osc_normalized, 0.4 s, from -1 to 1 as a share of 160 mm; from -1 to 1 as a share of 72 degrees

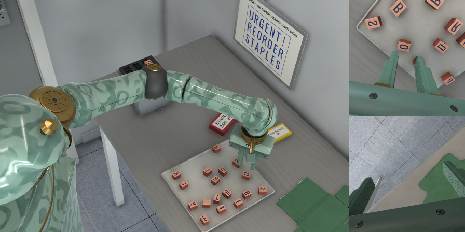R 468 -228 262, 0 0 -100, 0 100 0, 110. L 562 340 66, 0 -1 -100, -91 40 0, 27. Base. Camera 365 -373 1066, -1 66 -75, 100 2 0

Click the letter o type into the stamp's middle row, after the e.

[0.000, 0.000, 0.000, 0.000, 0.000, 0.000, -1.00, 0.013, -0.014, -0.017, 0.000, -0.001, -0.009, 0.51, 0.000, 0.000, 0.000]
